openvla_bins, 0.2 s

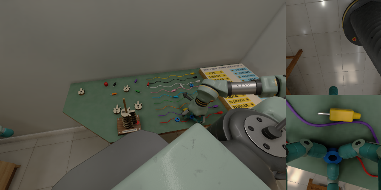R 278 129 665, 0 64 77, 100 -7 5, 20, tips 0 -19 132, 15 8 132, -15 8 132. L -382 122 235, 0 64 77, 83 -43 36, 142, tips 0 82 147, 71 -41 147, -71 -41 147. Base. Head -34 50. Camera 599, 0 -64 -77

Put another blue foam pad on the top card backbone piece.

136 105 112 128 128 128 8 128 128 128 128 128 128 128 128 128 128 128 128 128 128 128 255 128 128 128 128 128 128 128 128 128 128 128 128 128 128
